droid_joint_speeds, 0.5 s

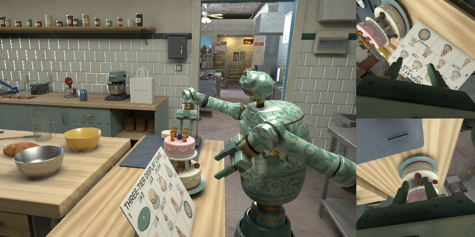R joints 109 41 -77 113 133 -92 22, 459 -73 224, 9 45 -89, -98 18 -1, 39. L joints 107 116 -67 123 148 -86 40, 358 433 271, 59 -42 -69, 9 88 -46, 65. Torso joints 260. Base. Camera 488 1198 637, 1 -97 -26, -100 -1 1

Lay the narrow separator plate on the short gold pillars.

[-0.44, 0.66, 0.12, 0.17, -0.07, 0.14, -0.64, 0.65, 0.00, 0.00, 0.00, 0.00, 0.00, 0.00, 0.00, 0.41, 0.000, 0.000, 0.000, 0.000]
